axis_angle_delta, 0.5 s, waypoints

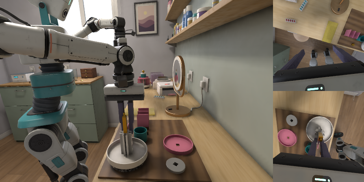R 334 -474 99, 0 0 -100, -91 42 0, 16. L 440 -12 291, 0 0 -100, 0 -100 0, 128. Base. Camera 228 -921 361, 30 92 -25, 94 -33 -5

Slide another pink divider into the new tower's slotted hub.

right position: 0.9 1.0 3.8; rotation: 0.03 -0.01 1.00 7.8; gripper: 2.2
base: 0.0 0.0 0.0
